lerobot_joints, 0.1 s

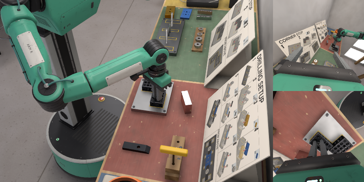R joints 66 27 -73 94 -111 96 167, 601 -100 54, 1 0 -100, -96 27 -1, 12. L joints 5 46 42 121 -78 85 -24, 467 434 332, 66 -68 -33, -71 -70 2, 110. Torso joints 689. Base. Camera 1074 -786 886, -46 55 -69, 80 59 -7
{"right_j1.pos": 66.2, "right_j2.pos": 27.3, "right_j3.pos": -72.7, "right_j4.pos": 93.5, "right_j5.pos": -111.4, "right_j6.pos": 96.4, "right_j7.pos": 167.4, "right_grip.pos": 11, "left_j1.pos": 5.4, "left_j2.pos": 46.1, "left_j3.pos": 41.7, "left_j4.pos": 120.9, "left_j5.pos": -78.1, "left_j6.pos": 85.4, "left_j7.pos": -23.8, "left_grip.pos": 100, "t1.pos": 688.5, "forward.pos": 0.0, "left.pos": 0.0, "turn_left.pos": 0.0}

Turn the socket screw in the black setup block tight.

{"right_j1.pos": 66.3, "right_j2.pos": 27.2, "right_j3.pos": -72.8, "right_j4.pos": 93.5, "right_j5.pos": -111.8, "right_j6.pos": 96.3, "right_j7.pos": 167.4, "right_grip.pos": 20, "left_j1.pos": 5.4, "left_j2.pos": 46.2, "left_j3.pos": 41.6, "left_j4.pos": 120.9, "left_j5.pos": -78.1, "left_j6.pos": 85.3, "left_j7.pos": -23.8, "left_grip.pos": 100, "t1.pos": 688.5, "forward.pos": 0.0, "left.pos": -0.1, "turn_left.pos": 0.0}
